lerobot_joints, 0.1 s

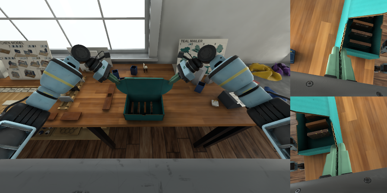R joints 86 34 -52 78 96 -83 -54, 583 -145 989, 1 63 -78, 100 0 1, 2. L joints 81 31 -42 78 88 -90 -55, 586 157 988, 1 -62 -78, -100 0 -1, 2. Torso joints 450. Base. Head 0 50. Camera 165 0 1360, 64 0 -77, 0 -100 0
{"right_j1.pos": 85.6, "right_j2.pos": 34.1, "right_j3.pos": -52.5, "right_j4.pos": 78.4, "right_j5.pos": 95.6, "right_j6.pos": -82.7, "right_j7.pos": -54.3, "right_grip.pos": 2, "left_j1.pos": 80.6, "left_j2.pos": 30.9, "left_j3.pos": -41.7, "left_j4.pos": 77.6, "left_j5.pos": 88.2, "left_j6.pos": -89.6, "left_j7.pos": -55.2, "left_grip.pos": 2, "t1.pos": 450.4, "forward.pos": 0.0, "left.pos": 0.0, "turn_left.pos": 0.0, "pan.pos": 0.0, "tilt.pos": 50.0}

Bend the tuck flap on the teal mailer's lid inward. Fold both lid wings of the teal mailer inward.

{"right_j1.pos": 85.2, "right_j2.pos": 34.6, "right_j3.pos": -52.3, "right_j4.pos": 79.7, "right_j5.pos": 95.2, "right_j6.pos": -82.0, "right_j7.pos": -52.5, "right_grip.pos": 0, "left_j1.pos": 79.9, "left_j2.pos": 31.5, "left_j3.pos": -41.4, "left_j4.pos": 79.2, "left_j5.pos": 87.8, "left_j6.pos": -88.7, "left_j7.pos": -53.2, "left_grip.pos": 0, "t1.pos": 450.4, "forward.pos": 0.1, "left.pos": 0.1, "turn_left.pos": 0.0, "pan.pos": 0.0, "tilt.pos": 50.0}
